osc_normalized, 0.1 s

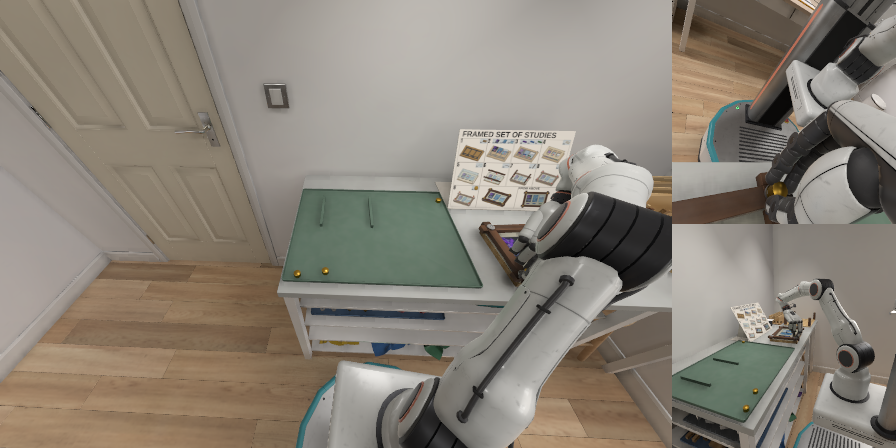R 453 -326 66, -2 -1 -100, -88 47 1, 10, tips 21 50 176, 34 80 178, 9 82 178, -14 57 88, -30 57 79. Base. Camera 22 167 609, 70 10 -71, 15 -99 0

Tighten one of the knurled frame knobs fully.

[-0.002, -0.001, 0.000, -0.002, -0.004, -0.255, 1.00, 0.003, 0.012, -0.006, -0.001, -0.006, -0.005, -0.001, -0.008, -0.003, 0.000, 0.004, -0.008, -0.002, 0.003, -0.009, 0.000, 0.000, 0.000]
